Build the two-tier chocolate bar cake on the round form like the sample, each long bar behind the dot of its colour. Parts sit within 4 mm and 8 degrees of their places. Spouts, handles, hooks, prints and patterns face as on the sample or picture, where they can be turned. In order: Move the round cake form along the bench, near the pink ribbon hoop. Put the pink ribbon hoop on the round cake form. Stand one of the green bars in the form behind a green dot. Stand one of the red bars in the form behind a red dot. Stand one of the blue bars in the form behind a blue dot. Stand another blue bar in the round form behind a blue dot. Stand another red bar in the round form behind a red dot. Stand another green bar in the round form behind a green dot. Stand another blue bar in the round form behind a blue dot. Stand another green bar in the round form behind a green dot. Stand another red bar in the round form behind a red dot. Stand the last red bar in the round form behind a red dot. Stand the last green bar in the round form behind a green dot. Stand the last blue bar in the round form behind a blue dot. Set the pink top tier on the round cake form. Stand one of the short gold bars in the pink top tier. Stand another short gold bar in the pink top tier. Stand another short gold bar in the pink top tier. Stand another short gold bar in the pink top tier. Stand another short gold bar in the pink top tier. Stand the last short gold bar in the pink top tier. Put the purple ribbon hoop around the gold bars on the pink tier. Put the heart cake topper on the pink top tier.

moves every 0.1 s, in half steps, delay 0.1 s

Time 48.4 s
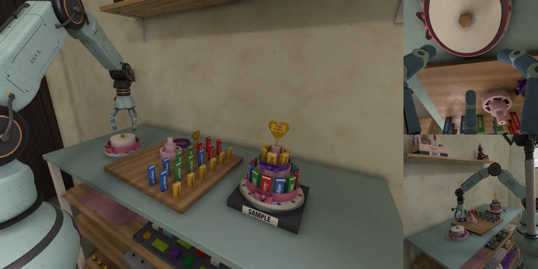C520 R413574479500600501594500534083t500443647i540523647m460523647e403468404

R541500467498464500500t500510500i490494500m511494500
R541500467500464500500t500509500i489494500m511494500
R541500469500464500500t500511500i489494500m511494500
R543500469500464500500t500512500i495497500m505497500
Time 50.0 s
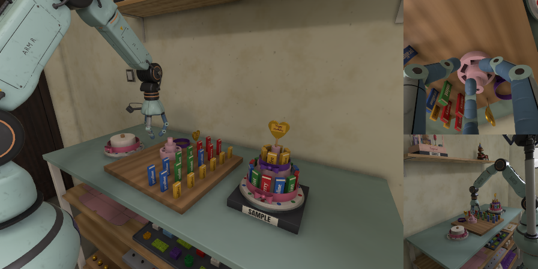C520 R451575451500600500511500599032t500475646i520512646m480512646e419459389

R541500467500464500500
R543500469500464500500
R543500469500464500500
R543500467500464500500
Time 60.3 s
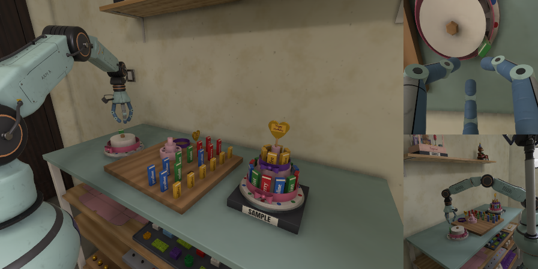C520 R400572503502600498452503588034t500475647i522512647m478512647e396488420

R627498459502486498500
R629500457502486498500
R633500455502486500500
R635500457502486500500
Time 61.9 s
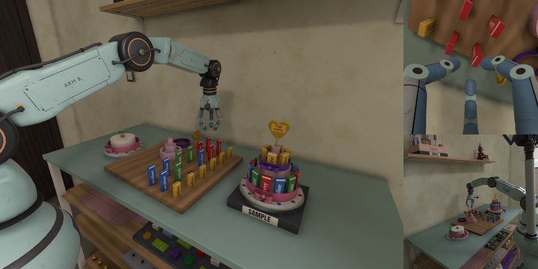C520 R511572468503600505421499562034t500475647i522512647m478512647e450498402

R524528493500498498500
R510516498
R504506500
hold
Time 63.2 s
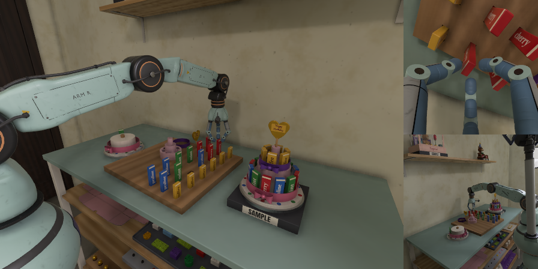C520 R518586466504600502418502557025t500479646i517510646m483510646e455512403

R498504500t500504501i497498501m503498501
Rt500505500i495497500m505497500
R500500500t500506500i495497500m505497500
Rt500505498i495497497m505497497
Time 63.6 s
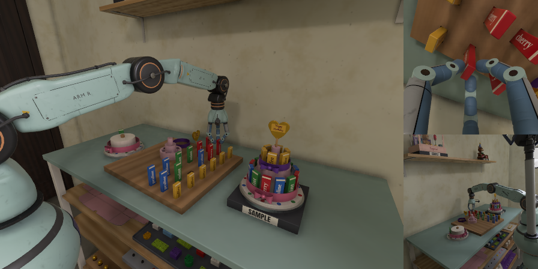C520 R518587466504600502418502557017t500483647i513508647m486508647e455511403

Rt500512493i487492491m514491490
Rt500520488i479486484m523485483
R500496500t500522487i479485483m522485483
R496478502500502502500i483486487m516486487
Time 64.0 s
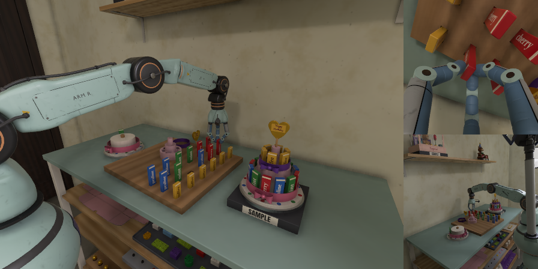C520 R518587466504600502418502557007t500484646i506507644m494507644e455511403

R490454504500506502500i484486487
R474414507500518500500t500521488
R454384511500530500500
R426398518500548502500i485485487m514485488
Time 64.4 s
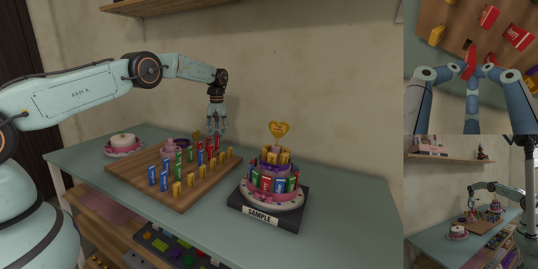C520 R516577467503600502422501563006t500485646i506507643m494507643e453505403

R403438524500566504500
R383470531500580504500
R373492533500588504500
R365500533500592504500i486484488m514484488
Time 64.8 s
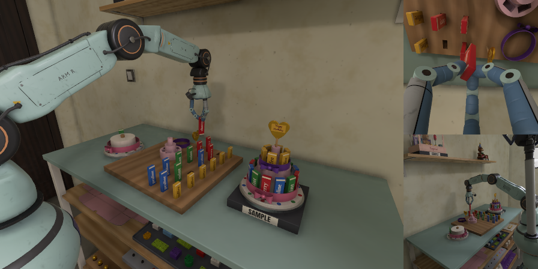C520 R495561472503600501459500591006t500484646i506507643m494507643e441486403

R363500533500594504500
R363498535500596504500
R365498535500594504500
R363500535498596504500i487484487m513484488
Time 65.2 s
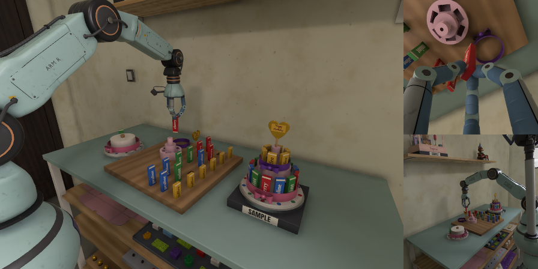C520 R461561480501600501537499593006t500484646i506506644m494506643e422474404

R365500535498594504500
R365500535498594502500
R365500535498594502500t500522487i487483488m512484489
R361500535498596504500
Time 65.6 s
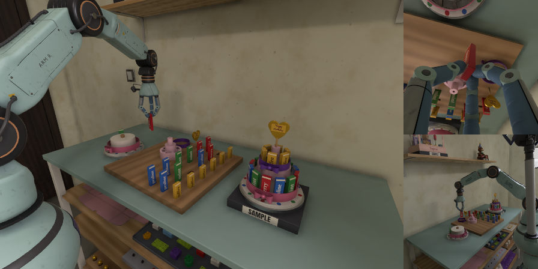C520 R431561487499600500589501546006t500484646i506506643m494506643e409473408

R363500535498594504500
R371500533498590502500
R381500531496584502500i488483488m511484489
R403504526496570502500
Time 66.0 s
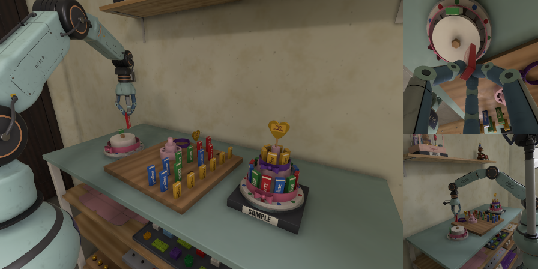C520 R401561495497600499598503479006t500484646i506506643m494506644e397476412

R426510520498552502500
R452514511500534502500i489483489m510483490
R472514507500520500500
R488508504500510500500
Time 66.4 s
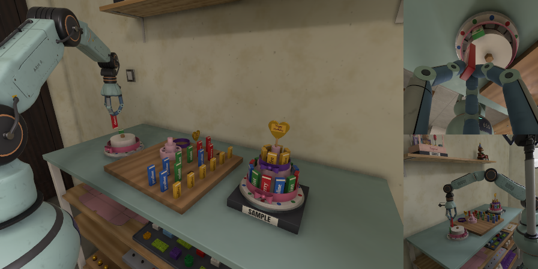C520 R387563498496600499585503448006t500484646i506506644m494506644e392478414

R498502502
R502500500t500524486i490483489m509483490
hold
hold
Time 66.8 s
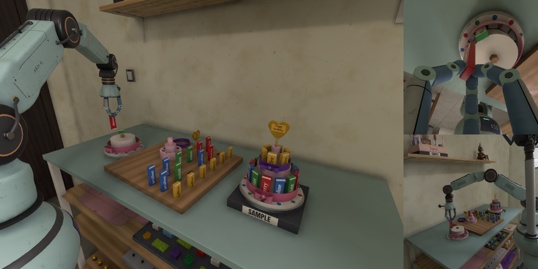C520 R385564498496600499583503444006t500483646i506505644m494505644e392479415

hold
R500502500498498500500
R500510498i491483490m508483491
R500532498498498500500
R500554498498496500500
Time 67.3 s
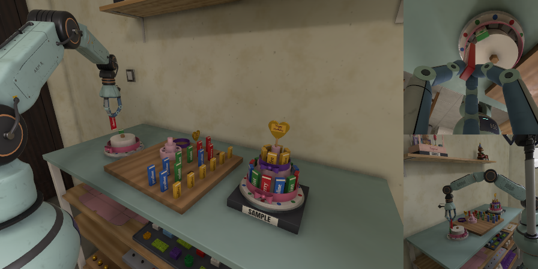C520 R385566498496600498583502445006t500483646i506505644m494505644e392481416

R500570500
R500572500
R500560498t500524485i492482490m507483491
R500544498
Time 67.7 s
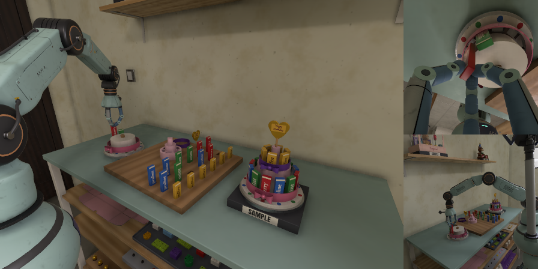C520 R385581498496600497584502446006t500483646i506505644m494505644e392486420

R500528500
R500516500
R500506500
R500502500
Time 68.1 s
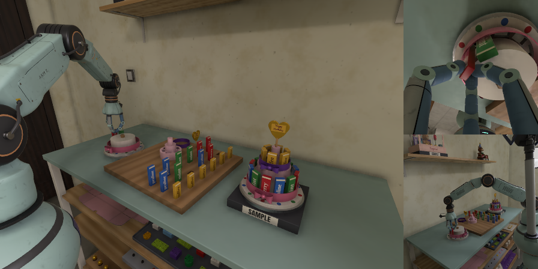C520 R385586498496600497584502446006t500483646i506505644m494505644e392488421

hold
hold
Rt500513493i495493496m505494496
Rt500501500i499500500m501500500
Rt500498500i502501500m498501500
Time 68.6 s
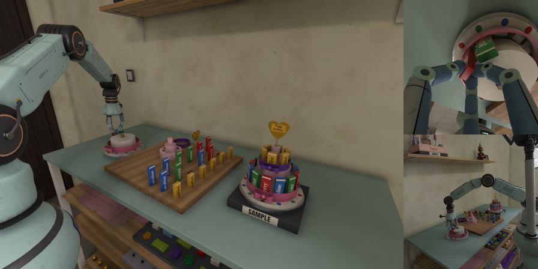C520 R385586498496600497584502446007t500483646i506505644m494505644e392488421

Rt500496500i504502500m496501500
Rt500494500i509504501m491504501
Rt500494500i510504502m489505502
Rt500498500i509503502
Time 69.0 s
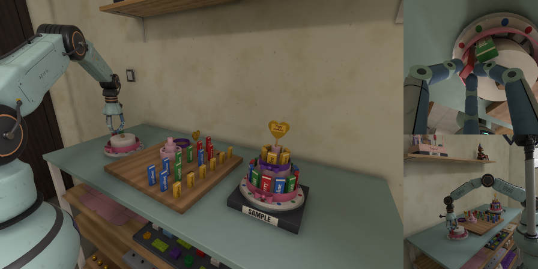C520 R385586498496600497584502446020t500477647i512509645m488508645e392488421

Rt500501500m495502501
Ri503501501
Rm498500501
hold
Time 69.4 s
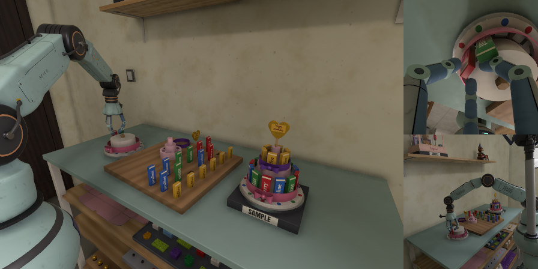C520 R385586498496600497584502446030t500477647i519511646m481511647e392488421

hold
R500490500
R502478498t500498500i502501500m498501500
R508466488
R517458476i502501500
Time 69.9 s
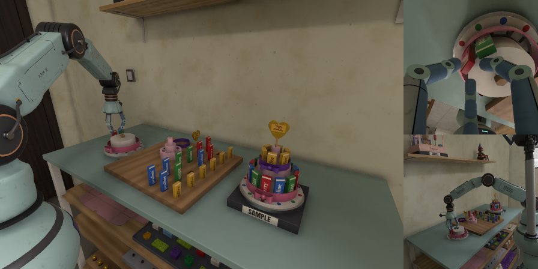C520 R386582497496600497584502446033t500475647i520512647m479512647e392485419

R535470453
R550486431500502500500
R564496411
R576498394500502498500
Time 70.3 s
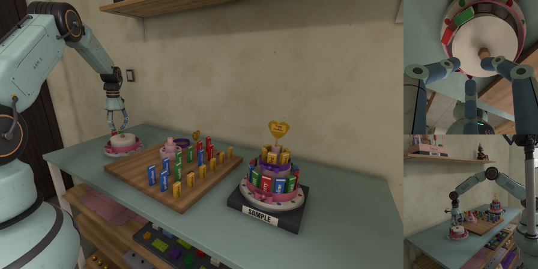C520 R395578486496600498584502446034t500475647i521512647m478512647e396476412

R581498386
R583498386500502498500
R583500386500504498500
R583500386
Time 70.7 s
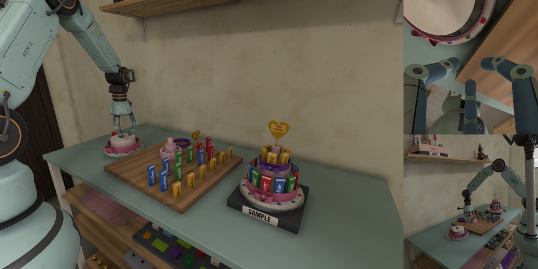C520 R413578461497600499583502444034t500475647i521512647m478512647e403461397

R583500386498502498500
R582500388498502496500
R582500388500502496500
R582500388500502498500
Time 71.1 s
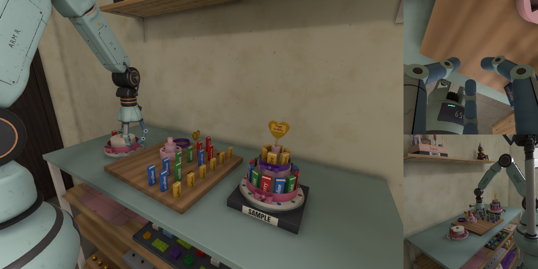C520 R434578433498600500582501442034t500475647i522512647m478512647e411451379

R582500390498502498500
R580500396498502498500
R568500410500502498500
R554500429
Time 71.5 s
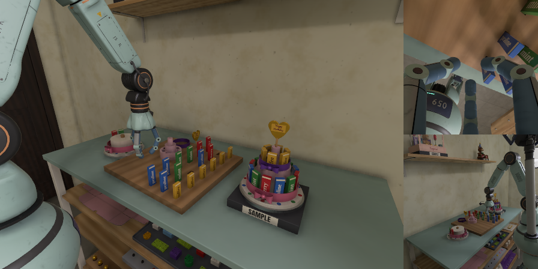C520 R450578410499600501581502441034t500475647i522512647m478512647e415448368

R537500453
R523500473498500498500
R510500488
hold
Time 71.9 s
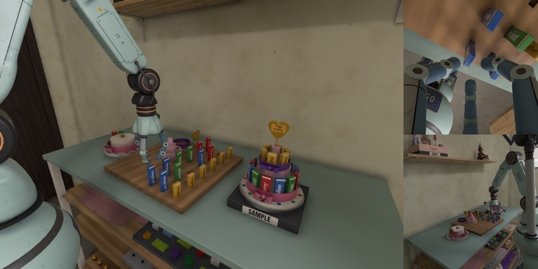C520 R456578403499600500581501441034t500475647i522512647m478512647e417447366

hold
hold
R502508502
R502518502500498500500t500501500i499500500m502499500
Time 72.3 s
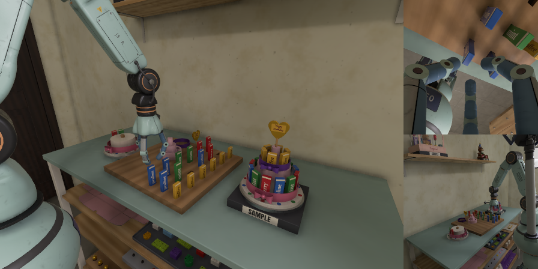C520 R456578403500600500581500441034t500475647i522512647m478512647e417448366

R500532500t500505499i494497498m506497498
R498542500500496500500t500501500i499500500m501500500
R500536500t500505498i494496497m507496497
R500524500t500504501i498498501m503498501
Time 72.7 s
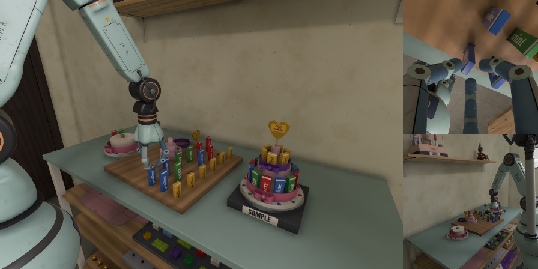C520 R456586403499600500582500443027t500478646i518511646m482510646e421451370

R500512500t500504501
Rt500503501i499499502m502499502
Rt500506500i496498500m504498500
Rt500506500i495498500m505497500
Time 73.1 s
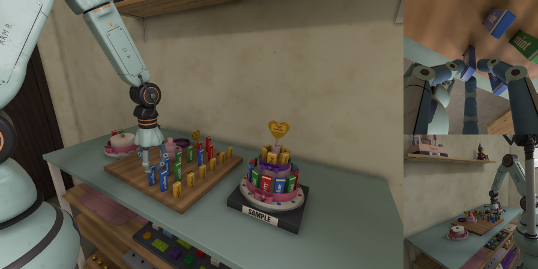C520 R456588403500600500582500443019t500483647i516509647m485509647e422451371

Rt500502499i498499499m502499499
Rt500508495i489493494m511493493
Rt500516490i480487487m520487486
R500496500t500522487i475484482m523485482
